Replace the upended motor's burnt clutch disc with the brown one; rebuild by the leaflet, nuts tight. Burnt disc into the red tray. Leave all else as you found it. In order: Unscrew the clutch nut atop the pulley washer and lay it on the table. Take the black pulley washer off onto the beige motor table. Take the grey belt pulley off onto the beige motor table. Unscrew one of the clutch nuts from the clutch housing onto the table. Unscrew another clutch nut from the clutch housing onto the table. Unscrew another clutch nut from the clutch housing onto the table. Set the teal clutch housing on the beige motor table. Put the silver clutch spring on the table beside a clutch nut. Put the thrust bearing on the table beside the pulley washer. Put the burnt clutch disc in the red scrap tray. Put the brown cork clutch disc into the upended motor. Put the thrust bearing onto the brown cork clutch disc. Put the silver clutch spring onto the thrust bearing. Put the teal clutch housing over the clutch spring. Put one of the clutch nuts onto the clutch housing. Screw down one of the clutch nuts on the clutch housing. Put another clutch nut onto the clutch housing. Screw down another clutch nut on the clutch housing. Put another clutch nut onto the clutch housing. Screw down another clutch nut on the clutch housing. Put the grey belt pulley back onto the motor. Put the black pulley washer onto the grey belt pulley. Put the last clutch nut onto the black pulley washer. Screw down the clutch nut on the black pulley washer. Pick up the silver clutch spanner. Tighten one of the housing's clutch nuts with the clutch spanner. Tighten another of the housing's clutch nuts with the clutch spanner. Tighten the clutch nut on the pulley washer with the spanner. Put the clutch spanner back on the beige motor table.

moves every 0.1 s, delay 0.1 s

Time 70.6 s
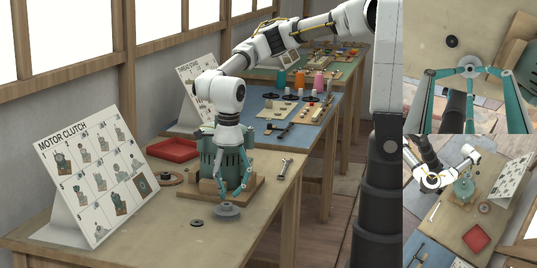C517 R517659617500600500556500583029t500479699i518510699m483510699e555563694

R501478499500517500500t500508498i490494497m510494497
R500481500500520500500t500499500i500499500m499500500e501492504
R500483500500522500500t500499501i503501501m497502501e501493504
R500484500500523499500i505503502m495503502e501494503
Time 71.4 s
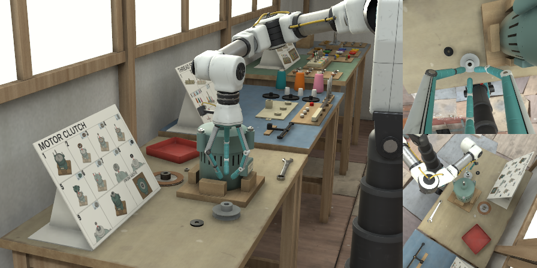C517 R517645618500600500589500545026t500481700i517509699m483510699e556557696

R500481501500523500500
R500481502500523500500
R499481502500523500500
R499481502500523500500
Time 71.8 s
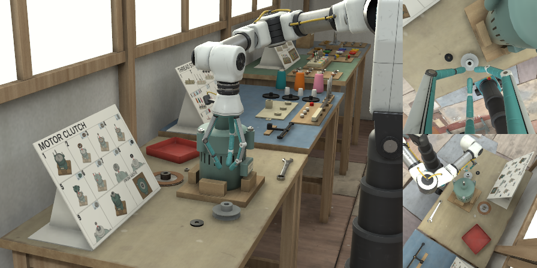C517 R517639619500600500598500518026t500481700i517509699m483510699e556556697

R498481503500523500500
R497481504500523500500
R497482506501523499500
R496483507500523499500
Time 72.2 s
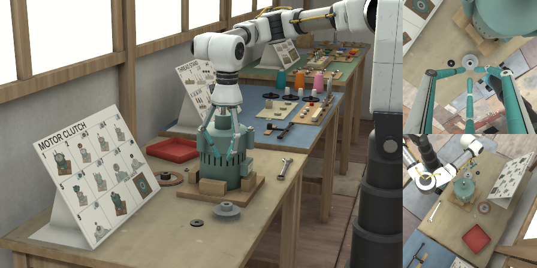C517 R516632620500600500599500490026t500481700i517509699m483510699e557554699

R496483508500523500500
R495484509500523500500
R495484509501523500500
R495485509501523500500
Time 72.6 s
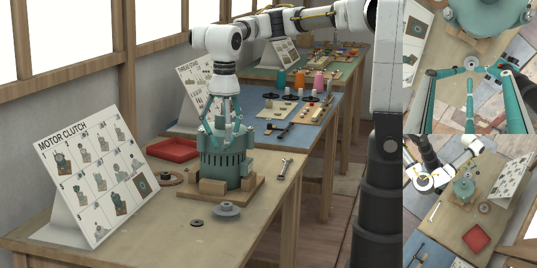C517 R514627624500600499592500462026t500481700i517509699m483510699e558552701

R495485510500523500500
R494485510500523500500
R494485511500523500500e505491507
R494486511500523500500
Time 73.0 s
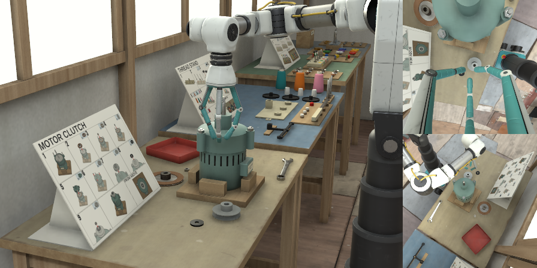C517 R512622627500600499580500440026t500481700i517509699m483510699e559550702

R494486511500523500500
R494486511501523500500
R494487512501523500500
R493489513500523500500
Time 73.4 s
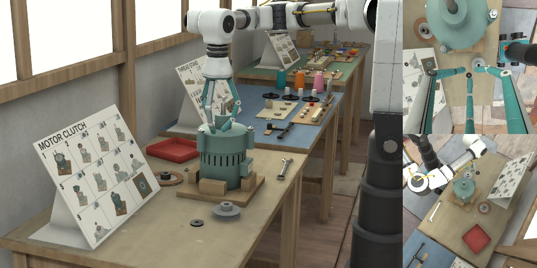C517 R510617632500600500557500418026t500481700i517509699m483510699e561547704

R493492514500523500500
R492494515500523500500
R492495515500523500500
R492495515500523500500
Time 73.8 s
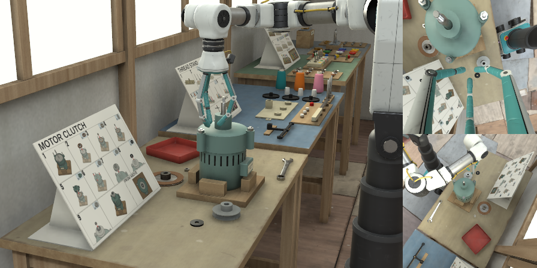C517 R507614637500600500535500406026t500481700i517509699m483510699e563546706

R492496516500523500500
R491496516501523500500
R491497516501523500500
R491496516500523500500
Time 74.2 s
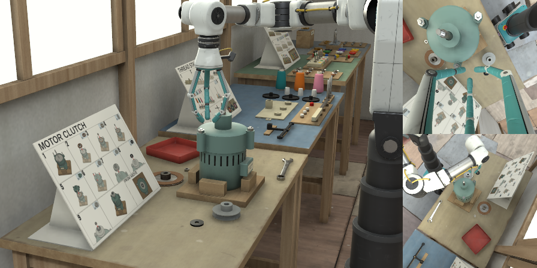C517 R504613643500600500507500400026t500481700i517509699m483510699e565546708

R492497516500523500500
R492499515500522500500
R493505513501519500500
R495510510501515500500
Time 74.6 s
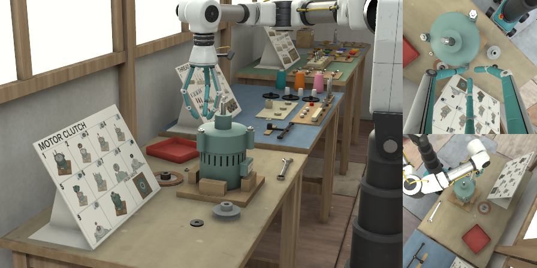C517 R501612650500600500475500403026t500481700i517509699m483510699e566546709

R497516506500510500500
R499518502
R500514500500502501500
hold
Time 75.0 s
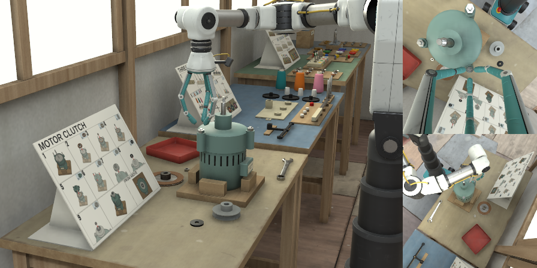C517 R499618652501600499464500407026t500481700i517509699m483510699e567548709

hold
hold
R501504498
R501509498
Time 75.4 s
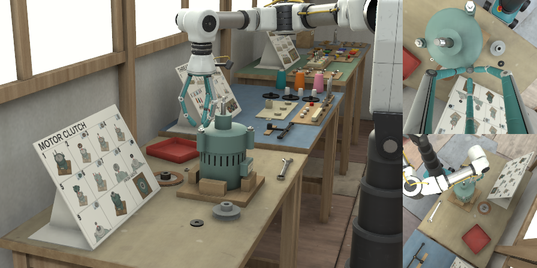C517 R499619652500600500464500407026t500481700i517509699m483510699e567549710

R501512498
R501511498
R501507499
hold
